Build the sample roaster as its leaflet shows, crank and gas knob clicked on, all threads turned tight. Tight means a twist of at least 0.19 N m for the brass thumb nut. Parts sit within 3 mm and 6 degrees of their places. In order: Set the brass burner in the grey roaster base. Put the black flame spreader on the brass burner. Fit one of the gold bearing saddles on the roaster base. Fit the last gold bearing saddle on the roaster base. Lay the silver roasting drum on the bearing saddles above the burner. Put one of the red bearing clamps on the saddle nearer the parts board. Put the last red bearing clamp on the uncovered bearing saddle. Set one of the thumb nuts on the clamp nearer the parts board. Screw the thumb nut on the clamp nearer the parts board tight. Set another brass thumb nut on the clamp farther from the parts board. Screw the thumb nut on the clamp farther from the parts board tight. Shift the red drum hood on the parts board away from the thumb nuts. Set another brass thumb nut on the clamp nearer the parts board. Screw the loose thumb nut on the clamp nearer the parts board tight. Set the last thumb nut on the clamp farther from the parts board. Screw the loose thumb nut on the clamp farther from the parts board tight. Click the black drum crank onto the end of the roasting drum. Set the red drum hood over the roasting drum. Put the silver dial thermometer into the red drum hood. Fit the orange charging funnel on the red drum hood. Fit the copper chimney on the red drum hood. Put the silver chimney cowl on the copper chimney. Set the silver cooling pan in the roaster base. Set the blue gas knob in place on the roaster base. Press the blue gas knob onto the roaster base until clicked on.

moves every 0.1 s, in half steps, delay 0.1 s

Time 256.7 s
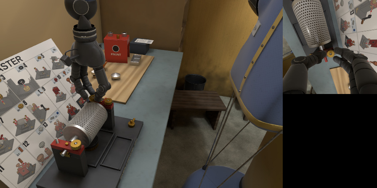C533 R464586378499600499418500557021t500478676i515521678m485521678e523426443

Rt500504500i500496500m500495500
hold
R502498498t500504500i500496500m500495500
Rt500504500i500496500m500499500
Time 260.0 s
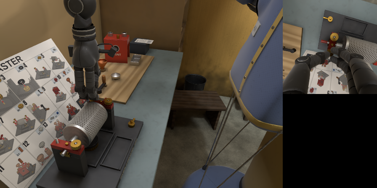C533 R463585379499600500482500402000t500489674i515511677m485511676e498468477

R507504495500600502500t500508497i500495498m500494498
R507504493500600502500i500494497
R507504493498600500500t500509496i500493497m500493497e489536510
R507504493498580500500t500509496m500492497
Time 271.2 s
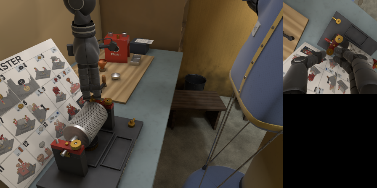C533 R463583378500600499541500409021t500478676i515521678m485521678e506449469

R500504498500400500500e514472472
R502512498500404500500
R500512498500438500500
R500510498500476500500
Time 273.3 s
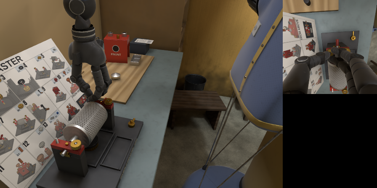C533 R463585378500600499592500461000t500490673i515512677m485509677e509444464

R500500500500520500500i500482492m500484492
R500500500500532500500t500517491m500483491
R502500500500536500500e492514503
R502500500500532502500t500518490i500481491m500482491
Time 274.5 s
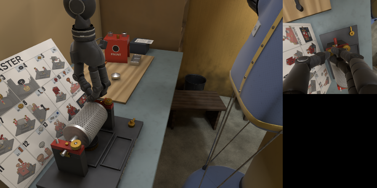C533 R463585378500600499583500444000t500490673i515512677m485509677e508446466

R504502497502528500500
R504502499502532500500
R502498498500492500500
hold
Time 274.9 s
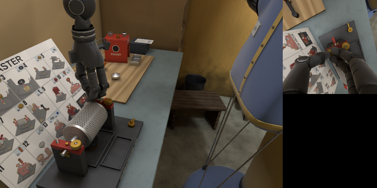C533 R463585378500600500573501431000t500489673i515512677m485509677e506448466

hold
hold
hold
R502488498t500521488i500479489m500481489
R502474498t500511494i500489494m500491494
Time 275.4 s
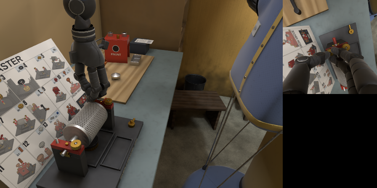C533 R463585378499600500578501437000t500489673i515512677m485508677e507447466

R502454498t500494501i500504499m500507499e516474502
R502434500t500485503i500513501m500516501
R501430508500504500500t500481506m500518504
R497436521500510500500
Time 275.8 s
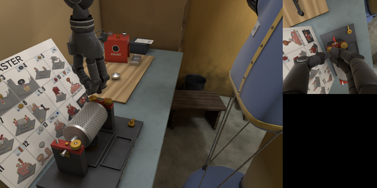C533 R463577378499600500578501438006t500485674i515514676m485513676e510442467

R490452552500524500500m500505501
R486470585500536500500t500498500e516494570
R484484599500542498500e516502581
R485488603500546498500e514508583
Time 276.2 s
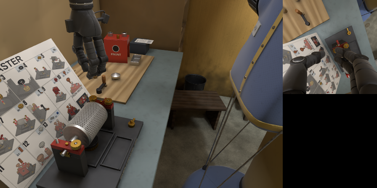C533 R460567392499600499564500423028t500474677i515524678m485525678e516438483

R485490601500546500500e514512581
R484490599502544500500e518512578
R486490599502544500500e519512574
R486490599502544500500e521512574
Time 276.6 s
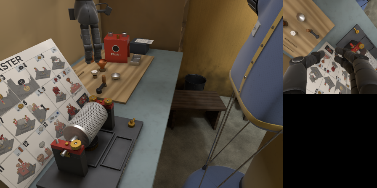C533 R456565415500600499534499406029t500473677i515524678m485525678e521440501

R484488599500544500500e523512571
R485490601500546500500e524514569
R485490601502546500500e526516565
R484490599502544500500e525516561
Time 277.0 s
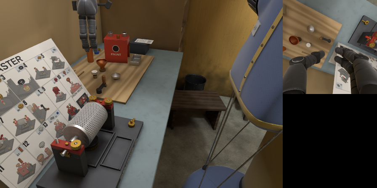C533 R453563438500600498500498400029t500473677i515524678m485525678e527442517

R484488599502544500500e527516559
R485488601502544500500e526516555
R484490599502544500500e526518553
R484488599500544502500e525516549
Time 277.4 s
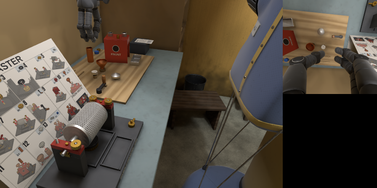C533 R449561458500600498471498404029t500473677i515524678m485525678e532445527

R484488599502546502500e525516547
R485488601502546500500e523518543
R482488600502544500500e522518539
R484488599502544502500e522518537
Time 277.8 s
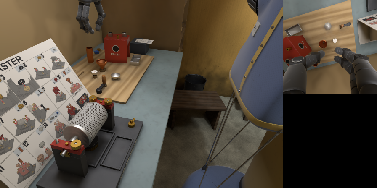C533 R446559480499600498440498420029t500473677i515524678m485525678e538448537

R484488599502544502500e519518536
R484488599502544502500e517518532
R485488601502544502500e514518526
R484490599502546502500e511518523
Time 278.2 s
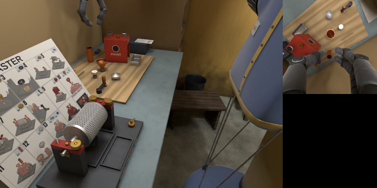C533 R441557506498600499415498448029t500473677i515524678m485525678e544452547

R484488599502546502500e507520521
R484488599502544502500e503520518
R484488599502544502500e500520514
R485488601502544502500e496520511
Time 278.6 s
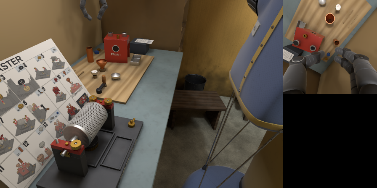C533 R438556525497600499403497475029t500473677i515524678m485525678e546454550

R484488599500544502500e491520507
R484490597502544502500e486520502
R485504593502542502500e482528505
R486524581502536502500e479536505
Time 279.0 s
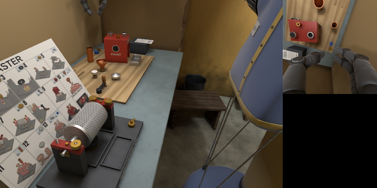C533 R434554548497600500400497509029t500473677i515524678m485525678e546457553

R493560550502524500500e479548511
R498588516e487554518
R502602500e489558522
R504602497e489558520
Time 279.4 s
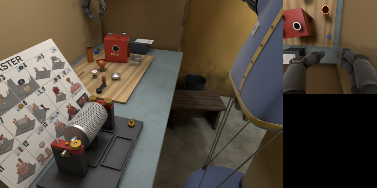C533 R432567560498600500404498527029t500473677i515524678m485525678e543466555

R503602495e488560518
R501600496e488558514
R502590498500500502500e487552510
R502576498
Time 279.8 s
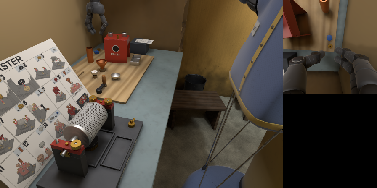C533 R432592560498600501404498527029t500473677i515524678m485525678e541479559

R503558495e492550511
R503544495e494552513
R504534499e493544509
R502524500
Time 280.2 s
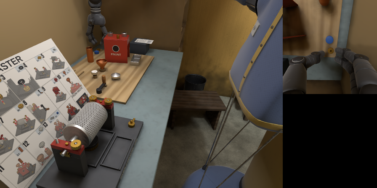C533 R432605560497600501404497527029t500473677i515524678m485525678e540488562

R500510498
R501500496
hold
hold
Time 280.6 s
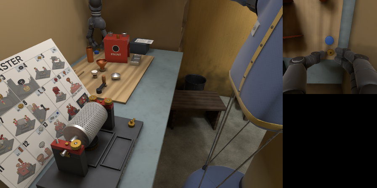C533 R432608560497600501404497527029t500473677i515524678m485525678e540489562

hold
hold
R503508504
R501518508
R501520506
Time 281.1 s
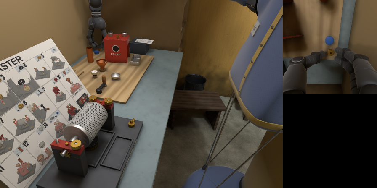C533 R432609561497600501404497527029t500473677i515524678m485525678e540490562

R500514500
R502508498
R504506497
hold
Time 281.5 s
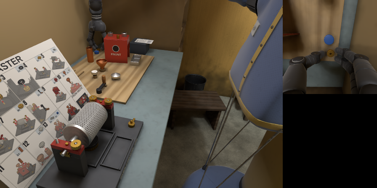C533 R432613562497600501404497527029t500473677i515524678m485525678e539492563

hold
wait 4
R501494496
hold
R502496498
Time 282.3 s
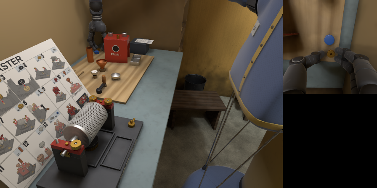C533 R432613562497600501404497527029t500473677i515524678m485525678e539493563

hold
Rt500504500i500496500m500495500
Rt500505500i500495500m500494500
R502498498t500505500i500495500m500494500
Rt500505500i500495500m500494500
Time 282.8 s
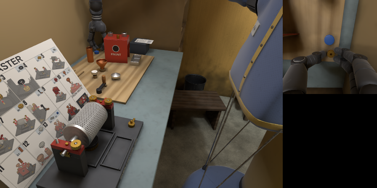C533 R432613562497600501404497527021t500477677i515521678m485521678e539493563

Rt500505500i500495500m500494500
Rt500505500i500495500m500494500
Rt500501500i500499500m500498499
Rt500503498i500498499m500497498
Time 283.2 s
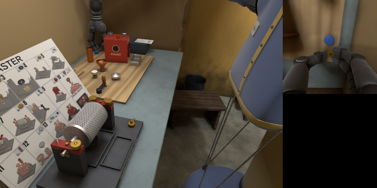C533 R432614562497600501404497527013t500481677i515517679m485517679e539493563

Rt500507497i500496498m500495497
R502496498t500508497i500494498m500493498
R502490498m500494498
R502482498
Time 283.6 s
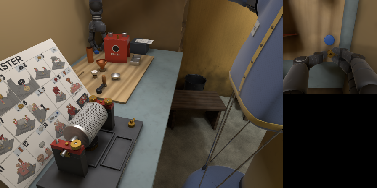C533 R432614562497600501404497527012t500481676i515516678m485516678e539493563

R502472498t500508497i500495498m500494498
R502458498
R502444498e499478492
R502430498e499470490
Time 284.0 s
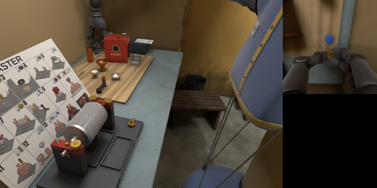C533 R432606562497600501404497527012t500482676i515516678m485516678e541488563

R501420496e498466488
R502408490500494500500e500462488
R503402477500486500500e500456484
R505406455500470498500e499454480
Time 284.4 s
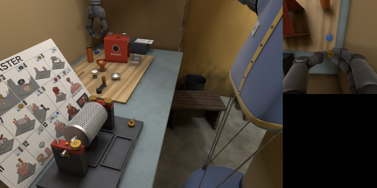C533 R432590560496600501403496524012t500482676i515516678m485516678e543481562

R508420434500454498500e499456480
R512446419500444498500e497464480
R512466415500440500500e495470481
R511482411500438498500e491478481
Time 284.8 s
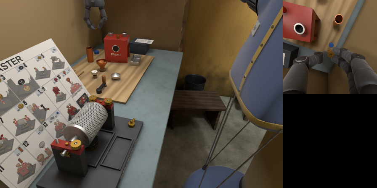C533 R434575544496600500402496483012t500482676i515516678m485516678e545469558

R513488411498436498500e487480480
R513490411498436498500
R513488411498438500500
R513490411500438500500
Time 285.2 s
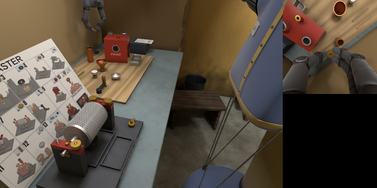C533 R436573525497600498421497439012t500482676i515516678m485516678e543463554

R513490411500438498500e479480471
R511488411498438498500e479476467
R511488411498436498500e481478466
R513492411498436498500e479482465
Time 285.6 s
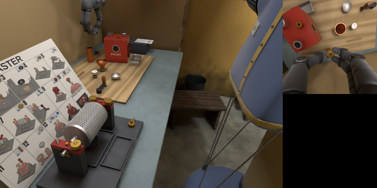C533 R439572508499600497452497412012t500482676i515516678m485516678e541459549

R511492411498438500500e476482463
R511490411498438500500e476480461
R513490411498438500500e476482459
R513492411500438500500e471498466
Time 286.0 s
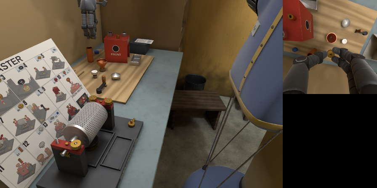C533 R441570487500600497504497400012t500482676i515516678m485516678e535452538

R511496411500438498500e465512471
R509496412498438498500
R511496411498436498500
R513494411498436500500
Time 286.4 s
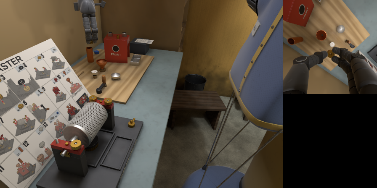C533 R443570468502600497550496413012t500482676i515516678m485516678e529451529

R513496409498438500500e475480443
R513496409500438500500
R513496411500438500500
R511498411498438500500
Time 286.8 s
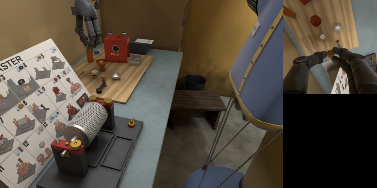C533 R445570451503600499581497441012t500482676i515516678m485516678e525447519

R511498413498438498500
R513498411500438498500e477480429
R513496409500438500500e481478426
R511496409498436500500e483482428
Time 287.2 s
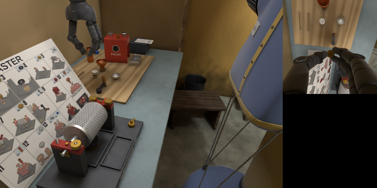C533 R448570429504600500599496490012t500482676i515516678m485516678e519441500

R511496413498436500500
R509496414498438500500
R509498412498438500500
R509498410500438500500
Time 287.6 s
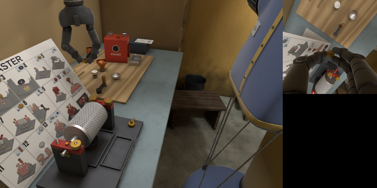C533 R450570413504600501595496532012t500482676i515516678m485516678e517438488

R509498410500438500500e493484414
R507496412498438500500e497486413
R506496414498438500500
R505498424500444500500
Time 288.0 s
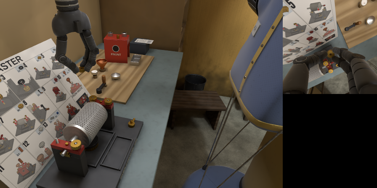C533 R451570394503600503570496572012t500482676i515516678m485516678e516434470

R505498435500452500500
R502498447498464500500
R502498459498472500500
R502498469498478500500
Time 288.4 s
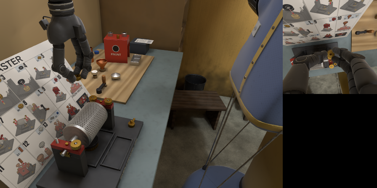C533 R452570381502600504542496590012t500482676i515516678m485516678e517432455

R502498475500484500500
R502496486500492500500
hold
hold
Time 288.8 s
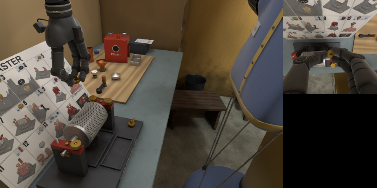C533 R452570377501600504533496594012t500482676i515516678m485516678e517432451

hold
hold
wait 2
R502500500
hold
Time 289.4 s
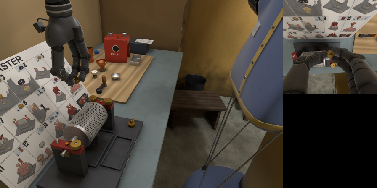C533 R452570377501600504533496594012t500482676i515516678m485516678e517432451

R502498498
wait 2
Re487516510
R504498497500498500500e473532524
Re466542531
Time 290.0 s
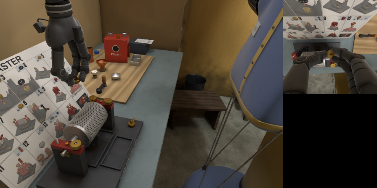C533 R452570377501600504533496594012t500482676i515516678m485516678e515435454

Re468544531
Re468546527
Re468548527
Re469550523
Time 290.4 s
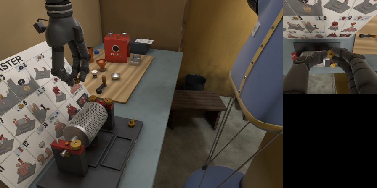C533 R452570377501600503532497595012t500482676i515516678m485516678e510442459

Re469554521
Re469554521
Re470556519
R503500492500496500500e477544507
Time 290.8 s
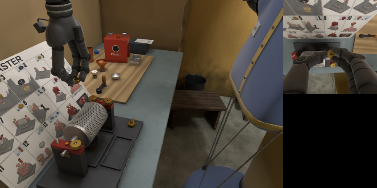C533 R452570377501600503532497595012t500482676i515516678m485516678e504452465

R503498477502486500500e495506477
R502496457502472500500e508476446
R503496435500456500500e512474428
R503498423500446500500
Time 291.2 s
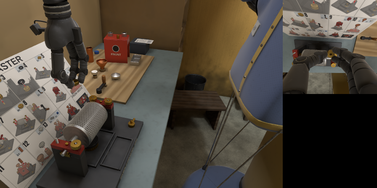C533 R452570371501600504518496598012t500482676i515516678m485516678e503452457

R502498419500442500500
R502498421500442500500e505500426
R502496421498442500500e504506431
R504496420498442500500e508504428
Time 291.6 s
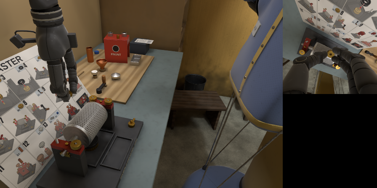C533 R452570354500600504474496597012t500482676i515516678m485516678e505451440

R504498420500442500500
R503502423498446502500
R502514433498452502500
R503526449498462500500e494530456
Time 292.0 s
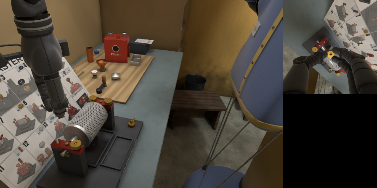C533 R452570339498600503441496580012t500482676i515516678m485516678e508450428

R502534469498478500500e479544483
R502534488498490500500e477540497
R504528499e484528500
R504520501
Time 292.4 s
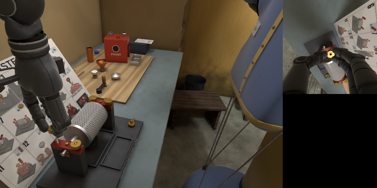C533 R452577331498600503426497567012t500482676i515516678m485516678e506457422

R504510501
hold
hold
hold
hold
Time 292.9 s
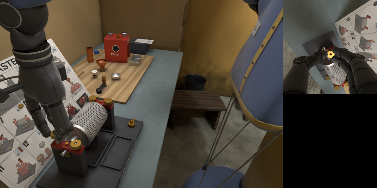C533 R452581331498600502426497567012t500482676i515516678m485516678e505459422

R500496502
hold
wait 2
R501500504
R499504504
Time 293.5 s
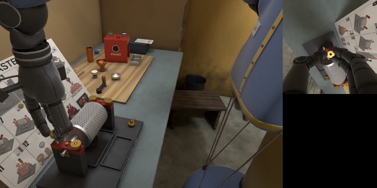C533 R452581331497600502426497567012t500482676i515516678m485516678e505459422

R497506505500502500500
R499504504
R501504504
R500504502
